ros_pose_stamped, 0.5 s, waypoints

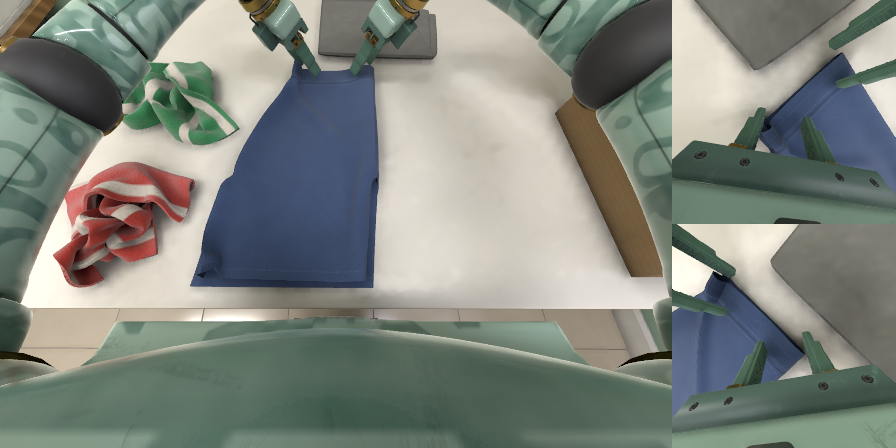R 725 -60 35, 13 43 -90, 81 -56 -15, 50. L 720 63 35, 13 -44 -89, -80 -58 17, 50. Base. Head 0 69. Camera 221 0 362, 36 0 -93, 0 -100 0
right_pose: {position: {x: 0.7249, y: -0.0595, z: 0.0352}, orientation: {x: -0.869, y: -0.438, z: -0.160, w: 0.164}}
right_gripper: {position: 0.0502}
left_pose: {position: {x: 0.7195, y: 0.0632, z: 0.0353}, orientation: {x: 0.875, y: -0.424, z: 0.159, w: 0.173}}
left_gripper: {position: 0.0505}
base: {forward: 0.0000, left: 0.0000, turn_left: 0.000}
head: {pan: 0.000, tilt: 1.200}

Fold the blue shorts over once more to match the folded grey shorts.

right_pose: {position: {x: 0.7229, y: -0.0595, z: 0.0172}, orientation: {x: -0.869, y: -0.438, z: -0.159, w: 0.165}}
left_pose: {position: {x: 0.7195, y: 0.0632, z: 0.0173}, orientation: {x: 0.874, y: -0.425, z: 0.159, w: 0.173}}
base: {forward: 0.0001, left: -0.0005, turn_left: 0.001}
head: {pan: 0.000, tilt: 1.199}
